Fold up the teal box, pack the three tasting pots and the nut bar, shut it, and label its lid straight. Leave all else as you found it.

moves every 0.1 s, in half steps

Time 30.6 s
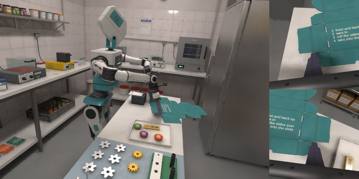C519 R553636510534594496500496400000e463560479 L552636595534594504502504400000e531571667

R499492506 L499492494
R500514492 L498514511
R502528481e498506499 L498530519
R501532479e498506499 L499534521
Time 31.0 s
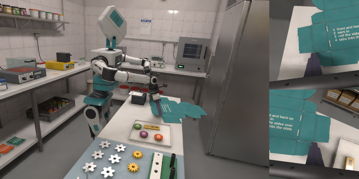C519 R553638508534594497500497400000e463561479 L552639597534594504502503400000e531572669

R500526492e500504500 L500526508
R499518504 L501516494
R499498513 L501498487
R497484515 L501484485
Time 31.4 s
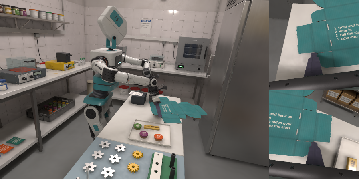C519 R553641508534594497500497400000e463561479 L552641596534594504502503400000e531574669

R499470523504498501500 L501470479494502499500
R501466531513498501500 L499464471488504501500
R502466541516496500500 L501466461484504500500
R500474549519496502500 L501472452482504500500
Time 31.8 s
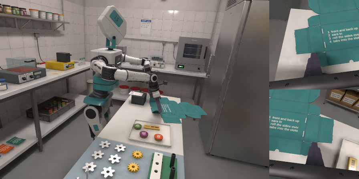C519 R553632514534594505502504400000e463559479 L552633591534594496500495400000e531571669

R499484556521496501500 L500482442480504501500
R501494553521496501500 L503492444479504499500
R500498551523496501500 L502500448477504499500
R499508548521496501500 L503508454479504499500
